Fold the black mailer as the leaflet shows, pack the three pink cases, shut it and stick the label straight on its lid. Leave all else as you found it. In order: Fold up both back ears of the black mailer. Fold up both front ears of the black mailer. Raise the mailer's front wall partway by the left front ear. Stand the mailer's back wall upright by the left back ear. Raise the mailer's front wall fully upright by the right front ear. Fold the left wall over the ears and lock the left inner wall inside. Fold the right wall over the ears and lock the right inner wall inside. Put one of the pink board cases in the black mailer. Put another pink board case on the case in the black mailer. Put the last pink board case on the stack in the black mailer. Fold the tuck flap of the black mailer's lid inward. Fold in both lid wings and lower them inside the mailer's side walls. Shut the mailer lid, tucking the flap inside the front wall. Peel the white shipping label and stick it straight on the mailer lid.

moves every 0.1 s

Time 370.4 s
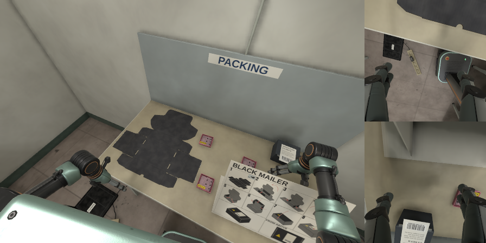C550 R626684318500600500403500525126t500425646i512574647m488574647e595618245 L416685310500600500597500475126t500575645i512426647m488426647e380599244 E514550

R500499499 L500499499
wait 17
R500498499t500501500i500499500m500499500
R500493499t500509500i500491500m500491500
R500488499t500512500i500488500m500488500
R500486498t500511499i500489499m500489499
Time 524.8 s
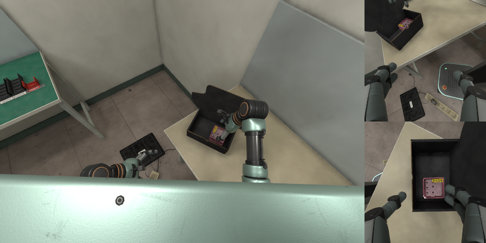C562 R547664327475596515544497590074t500455646i512546647m488546647e559627242 L471666287565572524512521403111t500565646i512437647m488437647e419610196 E502562

R492450503512492518500i500488500m500488500 L495472548496504492500t500493500i500510500m500511500
R492451507511491518500t500502500i500488500m500488500 L496473546496504492500t500495500i500511500m500512500
R493450510511490518500t500505500i500488500m500488500 L496472547496505491500t500495500i500510500m500511500
R493450513510490519500t500511500i500488500m500488500 L495472547496505491500t500494500i500510500m500511500
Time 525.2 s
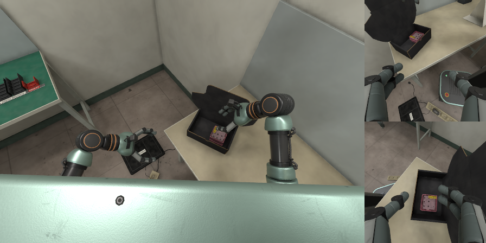C562 R543641330449582526533491594056t500459646i512532647m488532647e577625243 L469654307575565514507513401091t500557646i512448647m488450647e408618221 E502562

R492452516509489519500t500512500i500495500m500495500 L495472546496504492500t500492500i500511500m500512500
R492453519509488519500t500512500i500495500m500495500 L495472547496504492500t500492500i500511500m500512500
R494461519508489517500t500502499i500497499 L495473547497504492500t500491500i500511500m500512500
R496469516506491514500t500505498i500492498m500493498 L495472547497504491500t500491500i500512500m500512500
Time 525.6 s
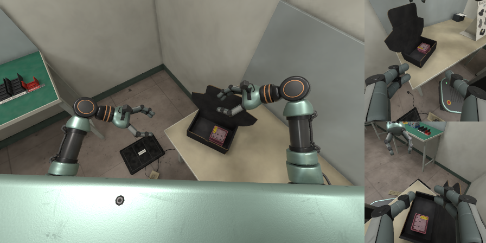C562 R539622338425562524520486597036t500471646i512525647m488525647e590620252 L467642328583555505502507400068t500548646i512461647m488464647e409620246 E502562

R497483509504495508500t500503500i500498500m500499500 L495472545496504491500t500491500i500512500m500512500
Rt500509498i500496499m500496499 L495473544496504492500t500491500i500512500m500505500
R500499498t500501501i500503501m500502501 L496476538497504493500t500489500i500506500m500505500
Rt500500501 L497480530498503495500t500488500i500504500
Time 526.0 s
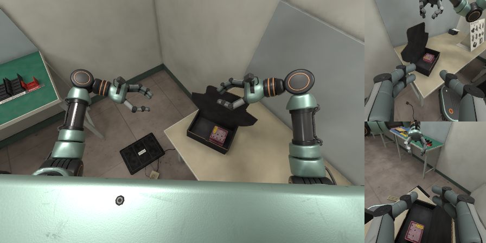C562 R539617340420556523516484597027t500477644i512521646m488522646e592619255 L465631347590544496496500400046t500536646i512474647m488473647e414616270 E502562

R500499498t500498501 L499489516t500495499i500502499m500501499
L500496504500500499500t500492498i500508498m500508498
Lt500496500i500501500m500501500
Lt500493498i500504499m500504499
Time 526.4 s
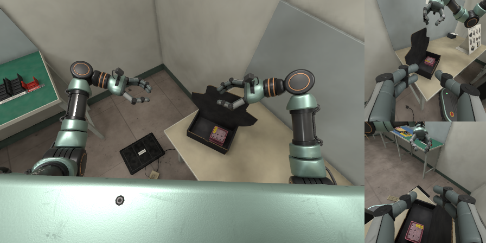C562 R538617340420556523517484597032t500475645i512524647m488523647e592619255 L465628351591542495494500400031t500527645i512479646m488479646e415614275 E502562

L499499499t500485495i500509497m500509497
Lt500499500i500498500m500498500
Lt500504502 B501501496
Li500493502m500493502 B504502485
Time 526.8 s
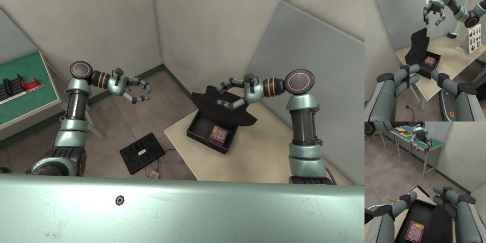C562 R538617340420556523517484597032t500475645i512524647m488523647e592619255 L464628351591542495494500400025t500522644i512479646m488479645e415614275 E502562

B508504470
B513506455
L501500501 B516508444
B519509435
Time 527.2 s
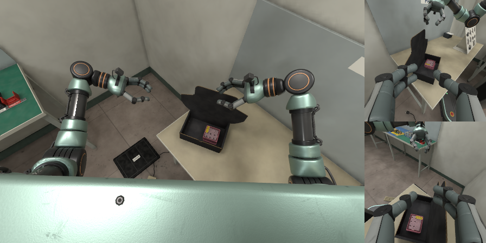C562 R538617341420556523517484597032t500475645i512524647m488523647e591619256 L464628352591542495495500400031t500525645i512476647m488476646e415614276 E502562

B520509431
B520509430
B519509433
B516508442
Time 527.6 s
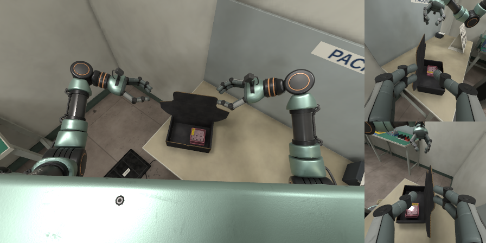C562 R538617340420556523517484597032t500475645i512524647m488523647e592619254 L464628351591542495494500400032t500525645i512476647m488476646e415614275 E502562

B513506454
B509504466
B505502481
hold
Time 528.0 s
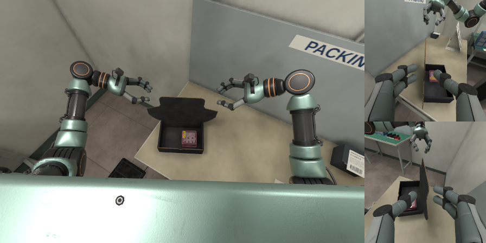C562 R538618340420556523517484597032t500475645i512524647m488523647e592619254 L464628351591542495494500400032t500525645i512476647m488476646e415614274 E502562

hold
hold
hold
hold
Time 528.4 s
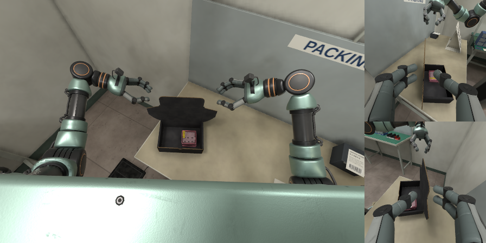C562 R538617340420556523517484597032t500475645i512524647m488523647e592619255 L464628351591542495494500400032t500525645i512476647m488476646e415614276 E502562

hold
hold
hold
hold
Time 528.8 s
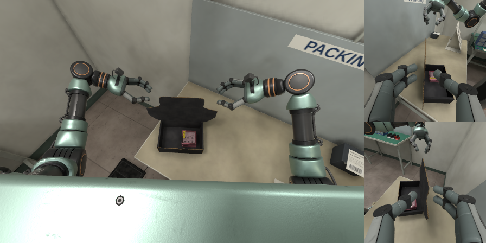C562 R538617340420556523517484597032t500475645i512524647m488523647e592619255 L464628351591542495494500400032t500525645i512476647m488476646e415614275 E502562

hold
R500502499 L500501499
R500508499e499509502 L500508499e501508502
R500515499e499518502 L500516499e501517502
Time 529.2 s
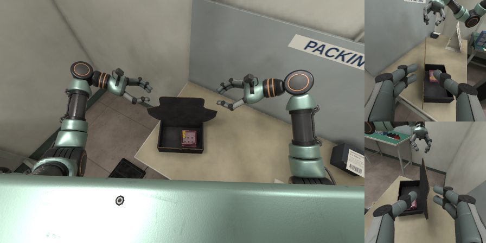C562 R538618340420556523517484597032t500475645i512524647m488523647e591619255 L464628351591542495494500400032t500525645i512476647m488476646e415614275 E502562

R500519499e500522502 L500519499e501521502
R500516499e500518502 L500516499e500518502
R500509499e499511502 L500509499e501511501
hold
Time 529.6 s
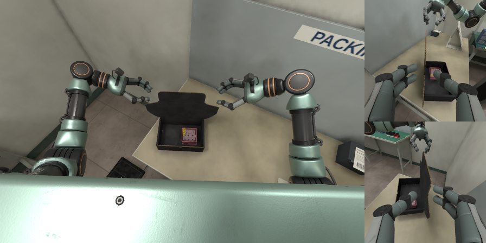C562 R538617340420556523517484597032t500475645i512524647m488523647e592619255 L464628351591542495494500400032t500525645i512476647m488476646e415614275 E502562

hold
hold
hold
hold
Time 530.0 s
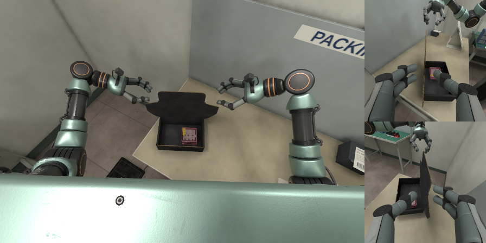C562 R538617340420556523517484597032t500475645i512524647m488523647e592619255 L464628351591542495495500400032t500525645i512476647m488476646e415614275 E502562

R500510506496496505500 L499499498
R500521513492493510500 L498499497
R499525517490492512500
R499522515491492511500
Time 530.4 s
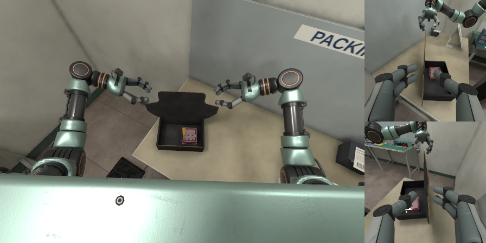C562 R538626346411545508508497600032t500475645i512524647m488523647e587618262 L464628351591542495495500400032t500525645i512476647m488476646e414614275 E502562

R499513509495495507500
hold
R500499497
hold
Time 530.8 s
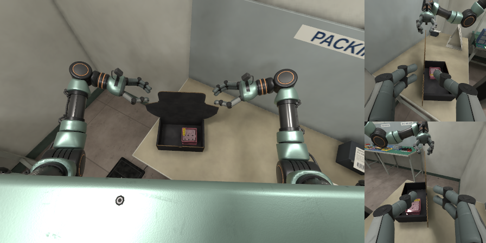C562 R538628347409542505505500600032t500475645i512524647m488523647e585618266 L464628351591542495494500400032t500525645i512476647m488476646e414614275 E502562

hold
hold
hold
L501499499
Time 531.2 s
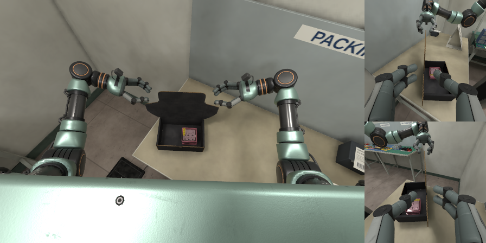C562 R538628347409542505505500600032t500475645i512524647m488523647e585618266 L464628351591542495494500400032t500525645i512476647m488476646e414614275 E502562

hold
hold
hold
hold
R490499500 L510499499
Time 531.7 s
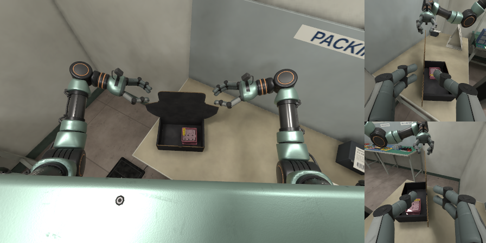C562 R538628347409542505505500600032t500475645i512524647m488523647e585618266 L464628351591542495494500400032t500525645i512476647m488476646e414614275 E502562

R481499501 L519499499
R477499501 L523499498
R477499500 L523499498
R477499500499500500500 L523499498
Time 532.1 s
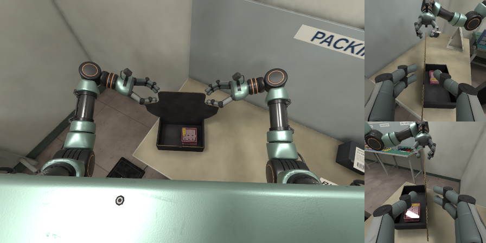C562 R529628348409542505505500600032t500475645i512524647m488523647e577619267 L473628351591542495494500400032t500525645i512476647m488476646e421617275 E502562

R479499500 L521499498
R487499500 L513499499
hold
hold
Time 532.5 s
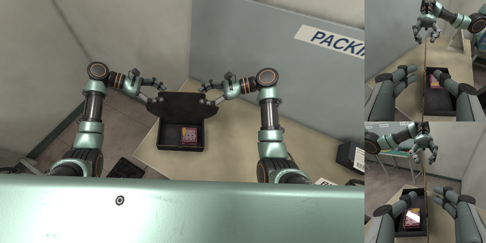C562 R523628348409542504505501600032t500475645i512524647m488523647e572620268 L479628350591542495494500400032t500525645i512476647m488476646e426618275 E502562

hold
L500499498
hold
R500499498
hold
R501499498
hold
